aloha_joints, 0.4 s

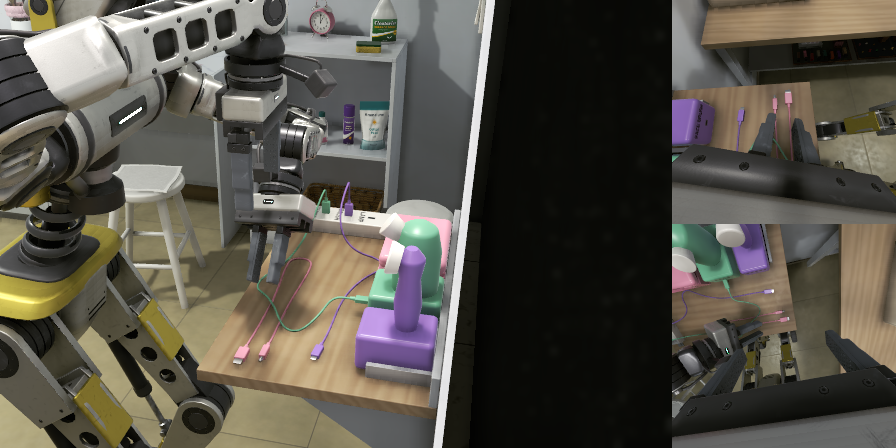R joints 134 44 -105 108 -55 97 -118, 365 -174 1106, 0 0 -100, 0 -100 0, 110. L joints 63 23 -70 115 -105 67 156, 341 -87 915, -3 -65 -76, -95 25 -18, 24. Torso joints 362. Base. Camera 590 -914 1438, -15 88 -45, 98 18 2
[1.095, 0.403, -1.223, 2.016, -1.825, 1.175, 2.721, 0.22, 2.343, 0.776, -1.829, 1.890, -0.968, 1.689, -2.063, 1.00, 0.362, 0.000, 0.000, 0.000]

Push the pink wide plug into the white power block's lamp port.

[0.914, 0.164, -1.191, 1.876, -2.065, 1.260, 3.010, 0.22, 2.342, 0.776, -1.830, 1.891, -0.968, 1.687, -2.063, 1.00, 0.362, 0.000, 0.000, 0.000]
